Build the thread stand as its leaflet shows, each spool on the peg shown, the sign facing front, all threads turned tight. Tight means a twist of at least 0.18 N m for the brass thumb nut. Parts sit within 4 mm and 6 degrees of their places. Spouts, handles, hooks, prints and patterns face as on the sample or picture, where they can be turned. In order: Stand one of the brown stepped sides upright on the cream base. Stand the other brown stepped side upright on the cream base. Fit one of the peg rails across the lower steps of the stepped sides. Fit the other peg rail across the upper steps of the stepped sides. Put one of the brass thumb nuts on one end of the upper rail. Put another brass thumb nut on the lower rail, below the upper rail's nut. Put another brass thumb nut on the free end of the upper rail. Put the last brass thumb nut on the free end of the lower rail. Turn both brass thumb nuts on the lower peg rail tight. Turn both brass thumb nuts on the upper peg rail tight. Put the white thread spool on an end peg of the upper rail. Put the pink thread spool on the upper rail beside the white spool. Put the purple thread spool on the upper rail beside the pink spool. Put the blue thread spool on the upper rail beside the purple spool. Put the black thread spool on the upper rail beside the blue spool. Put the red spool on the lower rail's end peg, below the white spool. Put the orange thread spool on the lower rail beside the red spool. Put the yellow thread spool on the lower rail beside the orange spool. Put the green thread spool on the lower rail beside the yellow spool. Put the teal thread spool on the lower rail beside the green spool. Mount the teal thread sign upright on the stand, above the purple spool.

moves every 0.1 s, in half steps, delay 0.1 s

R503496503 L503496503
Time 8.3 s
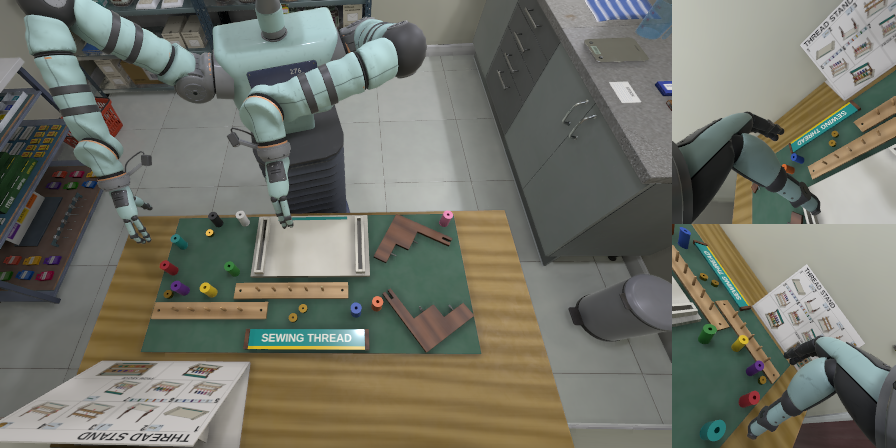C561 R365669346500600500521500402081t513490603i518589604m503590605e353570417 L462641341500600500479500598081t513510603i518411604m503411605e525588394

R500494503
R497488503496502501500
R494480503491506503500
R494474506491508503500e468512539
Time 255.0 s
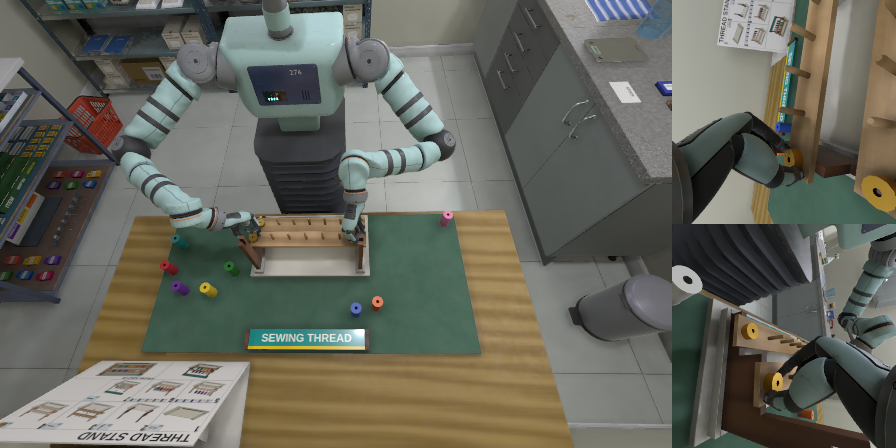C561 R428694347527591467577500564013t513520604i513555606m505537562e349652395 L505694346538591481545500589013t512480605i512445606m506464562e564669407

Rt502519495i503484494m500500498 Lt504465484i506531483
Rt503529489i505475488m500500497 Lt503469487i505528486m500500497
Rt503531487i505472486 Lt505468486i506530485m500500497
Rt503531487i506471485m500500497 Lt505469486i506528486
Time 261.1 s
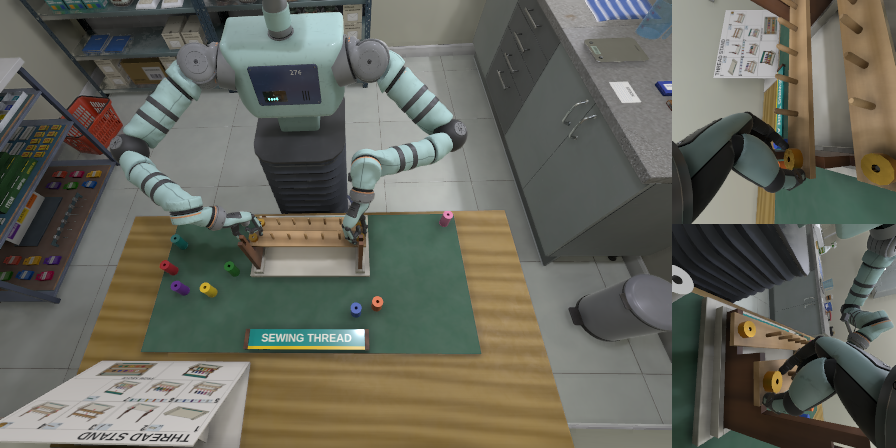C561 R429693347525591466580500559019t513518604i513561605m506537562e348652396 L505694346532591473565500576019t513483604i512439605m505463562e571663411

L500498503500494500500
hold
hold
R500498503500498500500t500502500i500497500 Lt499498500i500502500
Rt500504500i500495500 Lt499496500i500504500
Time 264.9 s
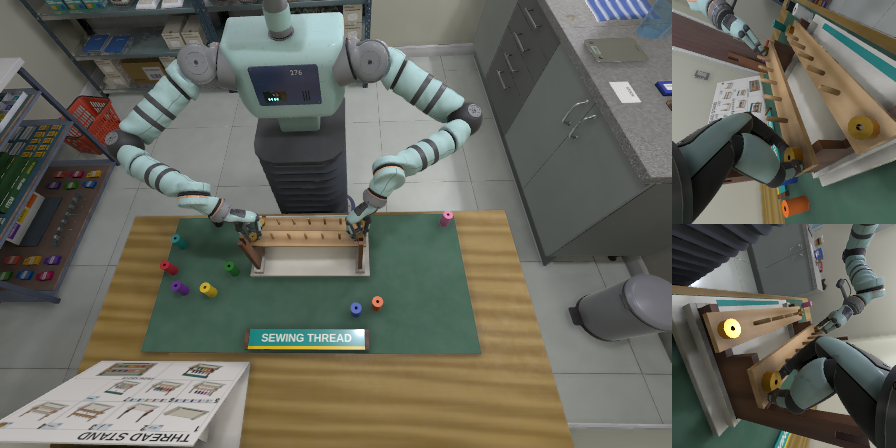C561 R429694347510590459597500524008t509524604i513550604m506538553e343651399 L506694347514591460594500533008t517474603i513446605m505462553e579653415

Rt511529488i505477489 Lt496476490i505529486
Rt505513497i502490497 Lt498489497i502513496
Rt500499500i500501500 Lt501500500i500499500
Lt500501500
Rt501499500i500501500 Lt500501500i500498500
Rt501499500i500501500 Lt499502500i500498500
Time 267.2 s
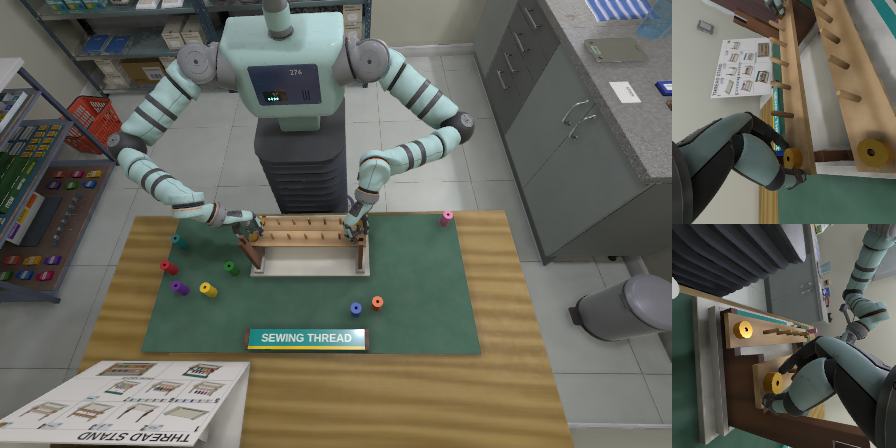C561 R429694348522591463586500551019t512517604i513561605m505536562e346651397 L505694346527591468577500564019t513483605i513438606m505464562e575659412

L500496503500496500500
hold
hold
Rt500501500 L500498500t500497500i500503500
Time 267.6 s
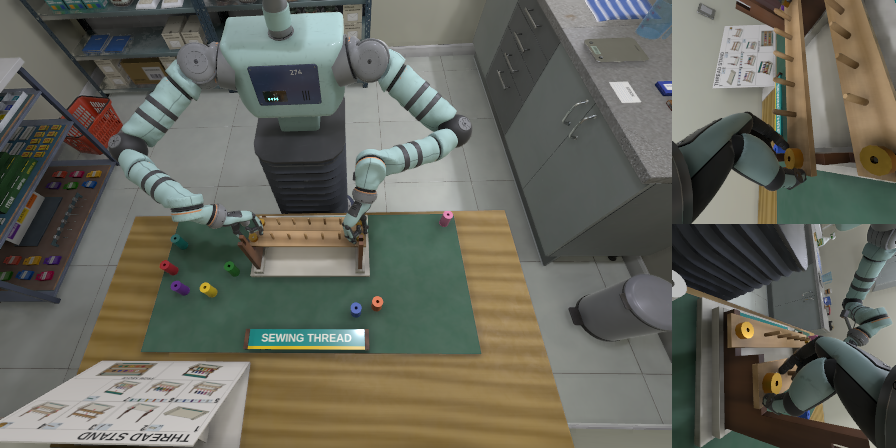C561 R429693348523591465584500555019t512517604i513561605m505536562e347651397 L505693347529591469573500568019t513483605i513438606m505464562e574660412

R499498501t500505500i499496500 Lt500494500i500506500
L499498501
Ri500496500 Lt499494500i500506500
Rt500499500i500495500 Lt499500500i500506500
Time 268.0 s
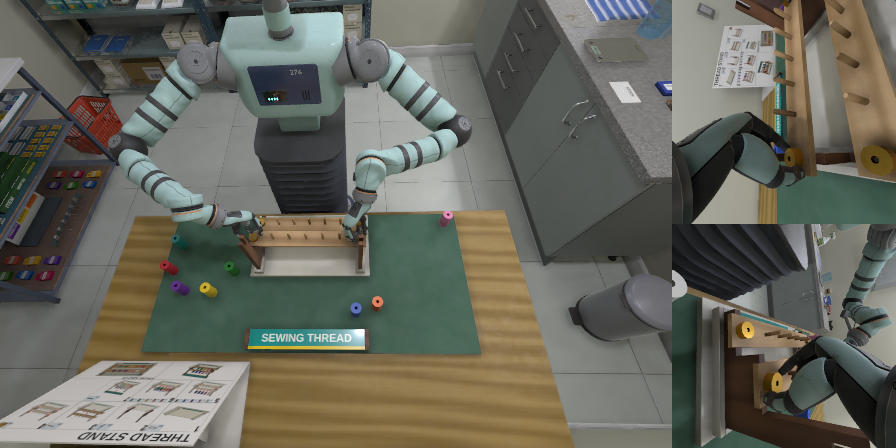C561 R429694348523591465584500555015t512520604i513559605m505536562e346651397 L505694346529591469573500568013t513479605i513443606m505464562e573660411

Li500504500
Ri500495500 Lt501486496i502513496m500500499
Ri500499500 Lt503473490i504524489m500500497
Rt501512497i502489496m500500499 Lt503476492i504521491
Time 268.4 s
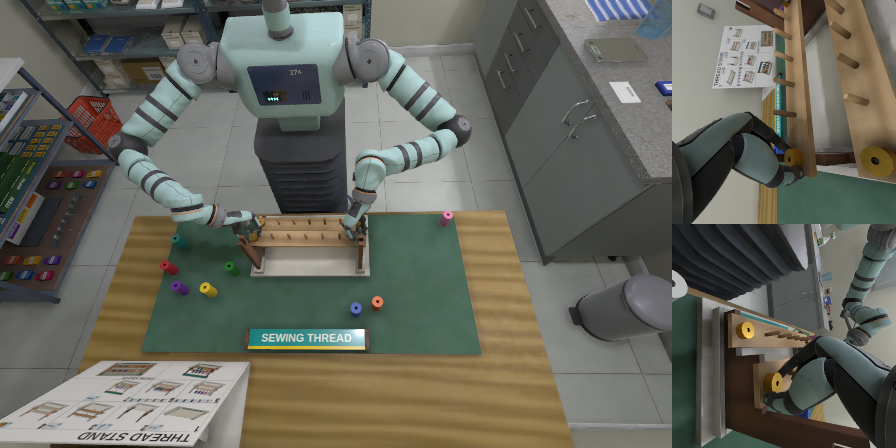C561 R429693348523591465584500555014t512519604i513555606m505536562e346651397 L505694346529591469573500568010t512478605i513446606m505464562e573660411

Rt502521495i503481493m500500497 Lt502483495i501514495m500500497
Rt501516496i502486495 Lt501480493i499517493m500500497
Rt502516496i503485495m500500497 Lt502476491i500521491
Rt502519494i503481493m500500497 Lm500500497
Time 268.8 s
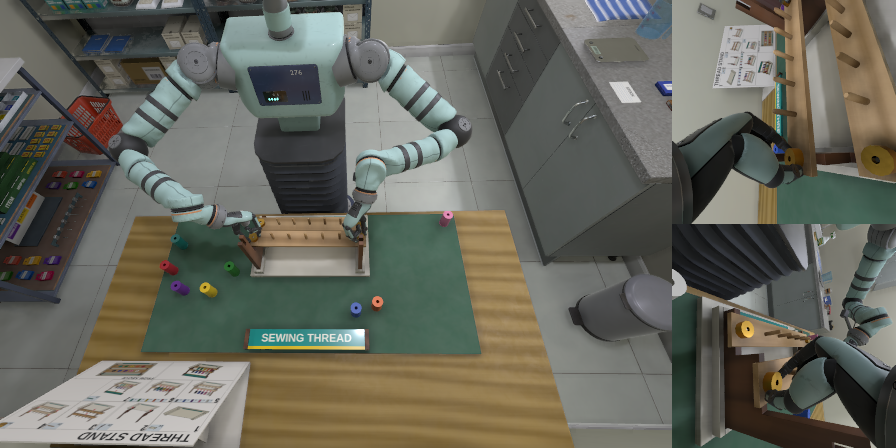C561 R429694347523591465584500555010t512522604i513553605m505536560e347651397 L505694346529591469573500568009t513477604i514446605m505464558e573660412

Rt503522492i504478490 Lt504475490i504523490
R498496504500502500500t503527489i505474487m500500497 L501496501500502500500t505470487i505527487m500500497
R500496506499522501500t504530487i506472485 L501496504500524500500t505468485i505530485
R501498507499542501500t504531487i506470484m500500497 L500498506500546500500i504530484
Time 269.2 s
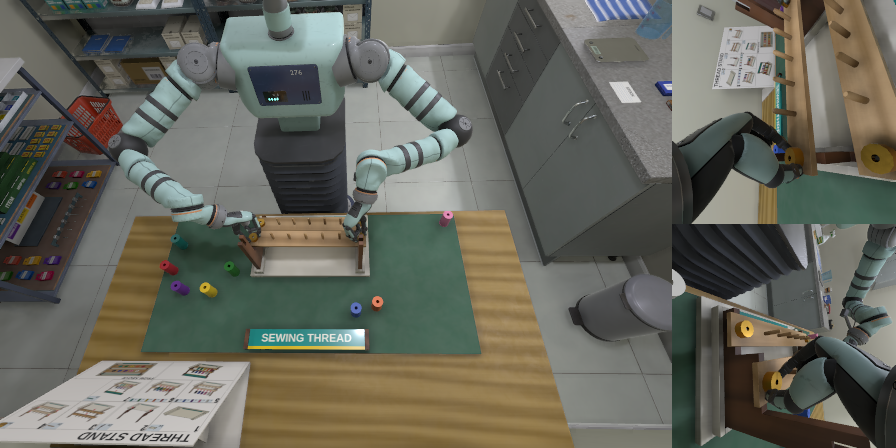C561 R429694347522591464586500552009t512523604i513552605m505536556e346651397 L505694346527591468576500566009t513476604i515447605m505464555e574660412

R501496507500546500500 L503498506500552500500t504468484i505531483m500499499
R501496507501542499500t506531486i506472485 L501496504500546500500t503468485m500499499
R500496506500526497500t508531486m500501498 L500496503499526501500
Lt499470486m500499499
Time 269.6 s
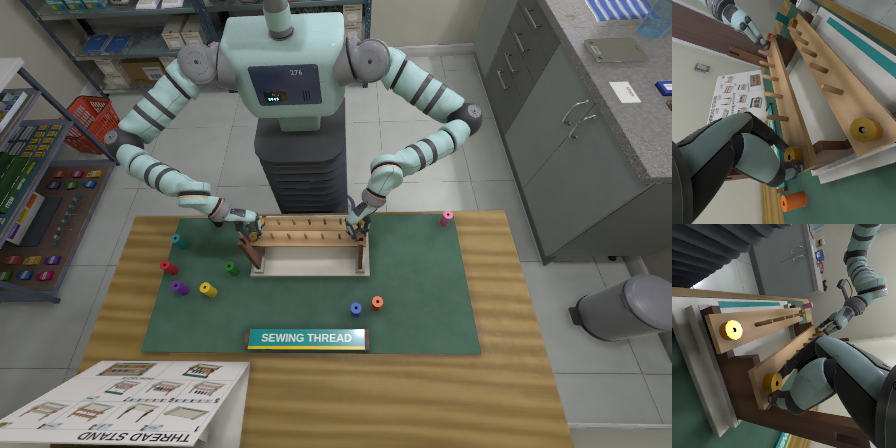C561 R429694347510591459597500523008t508523604i513550604m505537554e343650399 L506694346515591461593500536008t518474604i513446605m505463553e579653414

L497498503500502500500
Rt511531486
hold
R498496504
Ri505474486 Lt497470486i507533482
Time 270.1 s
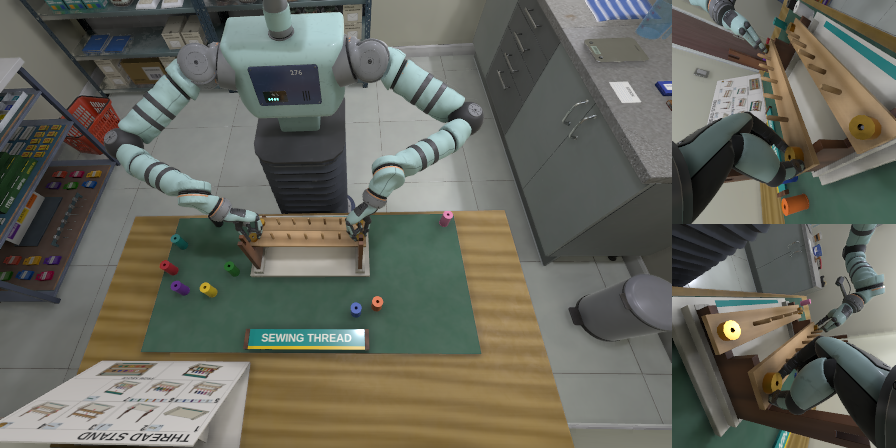C561 R429694347510591459598500522008t508523604i513550604m505537553e343650400 L506694346515591461594500535008t518474604i513446605m505462552e579652415

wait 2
Rt510527489i504477489 Lt497474489i506529486
Rt504512497i501490496 Lt498489497i502513496
Rt499500500i500501500 Lt500501500i500499500
Rt500499500 Lt500501500i500499500
Rt500499500i500501500 Lt500502500i500499500
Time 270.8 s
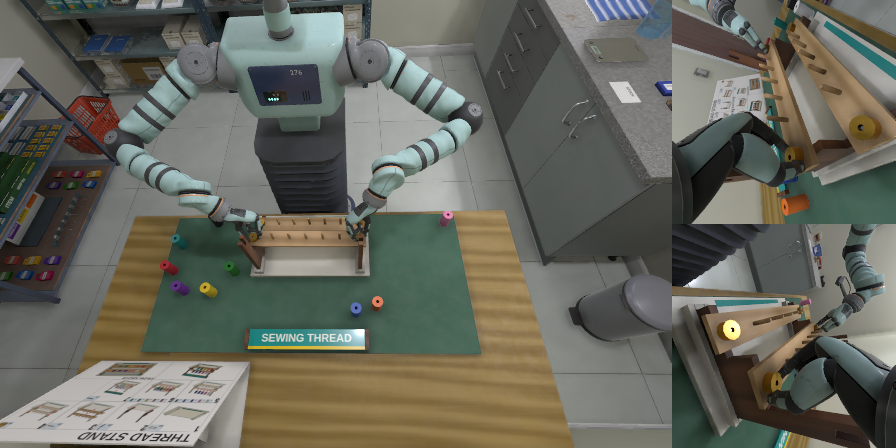C561 R429694347510591459598500522010t508522604i513551604m505537553e343650400 L506694346515591461594500535010t518475604i512445606m505462552e579652415

Rt501499500i500501500 Lt500502500i500498500
Rt501496500i500504500m500500501 Lt500504500i500496500
Rt504495500i500508500m500499504 Lt497506500i500495499m500501504
Rt505496500m500500505 L500498503t496507501i500497500m500500505
